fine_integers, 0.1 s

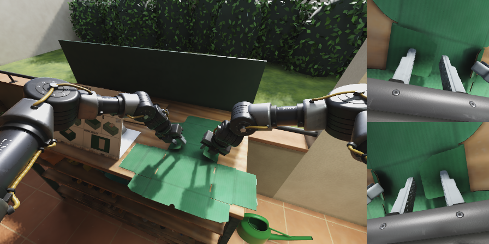R 623 -81 904, 42 24 -87, -26 -89 -37, 40. L 660 49 904, 24 -43 -87, -25 -89 37, 40. Base. Head 3 39. Camera 137 4 1452, 78 4 -63, 5 -100 0
62281,-8115,90363,-27191,4810,-5489,4047,66026,4936,90434,26757,-2776,4015,4014,0,0,0,498,6804

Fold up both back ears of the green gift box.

61551,-10650,92128,-28459,4687,-5562,3533,66620,7397,92133,27901,-3214,4447,3509,-14,-2,-1,484,6802
